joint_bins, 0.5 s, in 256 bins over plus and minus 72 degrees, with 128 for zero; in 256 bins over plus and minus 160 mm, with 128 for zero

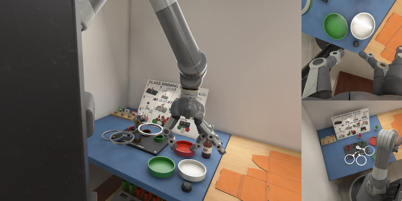R joints 60 31 -34 128 22 35 -11, 52 -411 163, -3 2 -100, -42 -91 0, 43, tips 0 -35 176, 30 125 157, 0 32 178, -30 124 157. Torso joints 882. Base. Camera -484 -128 499, 92 -26 -29, -26 -96 5

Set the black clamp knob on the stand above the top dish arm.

158 147 151 122 150 109 103 72 128 128 128 128 128 128 128 128 128 128 128 128 128 128 128 128
